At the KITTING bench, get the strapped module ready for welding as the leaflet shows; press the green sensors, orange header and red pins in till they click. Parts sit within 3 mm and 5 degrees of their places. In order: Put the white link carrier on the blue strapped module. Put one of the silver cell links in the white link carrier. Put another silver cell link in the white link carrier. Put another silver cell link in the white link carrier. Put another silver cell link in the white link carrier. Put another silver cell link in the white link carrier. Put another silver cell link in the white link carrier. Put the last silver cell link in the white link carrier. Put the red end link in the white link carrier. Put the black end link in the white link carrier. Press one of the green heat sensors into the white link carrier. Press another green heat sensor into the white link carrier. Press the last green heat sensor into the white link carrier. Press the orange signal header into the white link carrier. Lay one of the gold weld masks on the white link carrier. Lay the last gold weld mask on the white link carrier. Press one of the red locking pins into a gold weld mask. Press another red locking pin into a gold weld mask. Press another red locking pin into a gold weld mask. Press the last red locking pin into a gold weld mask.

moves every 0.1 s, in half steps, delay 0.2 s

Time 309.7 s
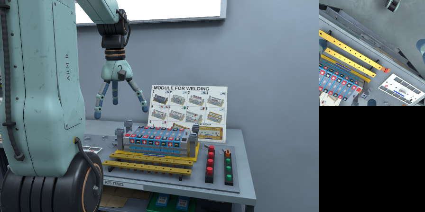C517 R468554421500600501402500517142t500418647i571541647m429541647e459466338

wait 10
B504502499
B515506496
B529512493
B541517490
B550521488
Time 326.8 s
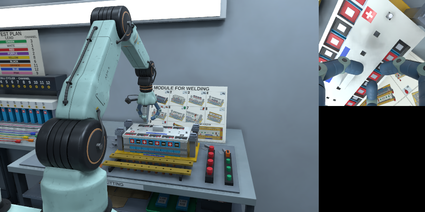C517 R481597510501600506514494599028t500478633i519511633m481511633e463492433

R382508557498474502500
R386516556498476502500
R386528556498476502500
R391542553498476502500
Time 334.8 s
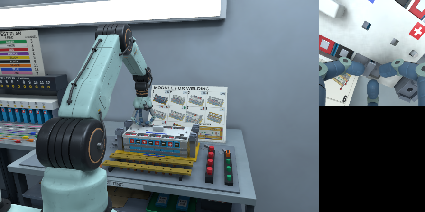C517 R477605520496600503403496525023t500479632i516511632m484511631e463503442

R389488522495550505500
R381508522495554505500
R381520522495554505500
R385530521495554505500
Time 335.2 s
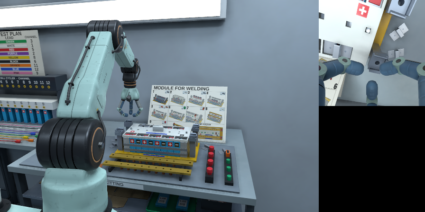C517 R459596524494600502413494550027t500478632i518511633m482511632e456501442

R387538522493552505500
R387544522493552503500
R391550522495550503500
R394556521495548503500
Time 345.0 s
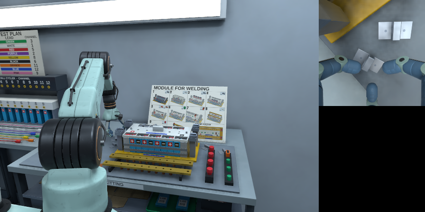C517 R437625531505600495402504479036t500474632i522513632m478513632e442525456

R500530500
R500528500
R500516500
R500506500
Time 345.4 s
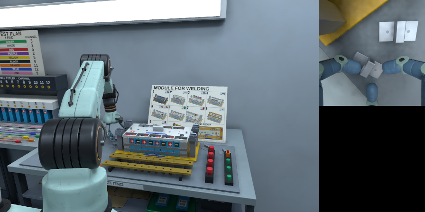C517 R437630531505600495402504479036t500474632i522513632m478513632e442527457

hold
Rt500506500i496497500m504498500
hold
Rt500505500i496497500m504498500
Rt500503500i496498500m504497500
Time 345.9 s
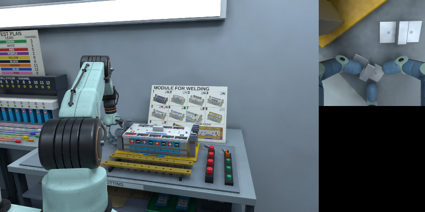C517 R437631531505600495402504479032t500477633i521512633m479512632e442528457

Rt500503500i496498500m504497500
Rt500503500i496498500m504497500
Rt500504500i496498500m504498500
Rt500504500i496498500m504498500
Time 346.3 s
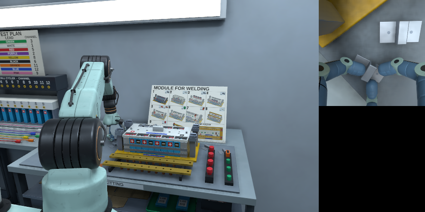C517 R437631531505600495402504479021t500481633i516509633m484509632e442528457

Rt500499500i498499500m500500501
Rt500501498i497498498m503498498
Rt500504496i495496495m506496495
Rt500507495i493495493m508494493
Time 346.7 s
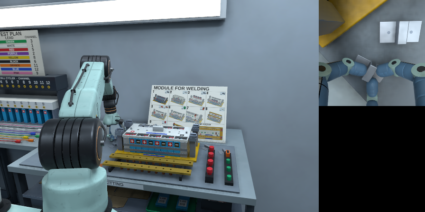C517 R437631531505600495402504479017t500482633i513508633m486509633e442528457

Ri494495495m506495495
Rt500507497i495495497m504495497
Ri497495498m502495498
Ri498494499
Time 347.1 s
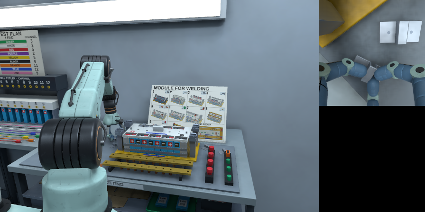C517 R437631531505600495402504479010t500483631i509507630m491507630e442528457

Ri499494498m502494498
R500492500
R500480500
R500454500
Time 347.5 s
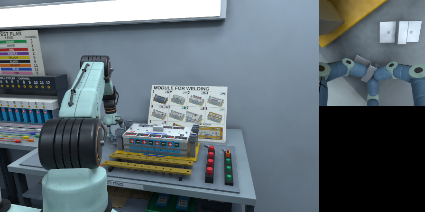C517 R437631531505600495402504479010t500483632i508507630m491507630e442528457

R500426500
R500402500t500507496i500493498m500494498
R500390498
R520394494498502502500
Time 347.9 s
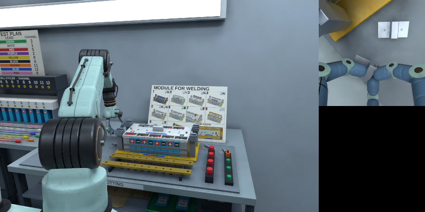C517 R437619531505600495402504479010t500483632i508507631m491507631e442523455

R552410486500508502500
R582436480500516502500
R601460474499520504500
R612482472499522504500
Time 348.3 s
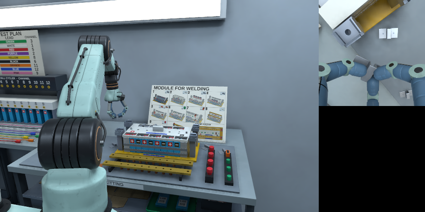C517 R444598529504600496402503483010t500483632i508507631m491507631e445511449

R612496470500522502500t500508495i501493498m499493498
R612504470500520502500
R612508472499520504500
R612514472499522504500
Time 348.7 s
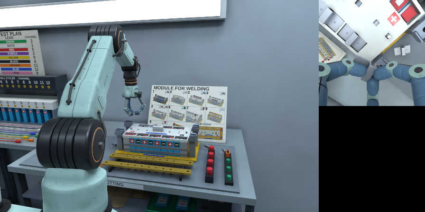C517 R468594523500600495400500499010t500483632i508507631m491507631e457504444

R610522472500522502500
R608530473500520502500
R597534475500518502500
R573534480500514500500
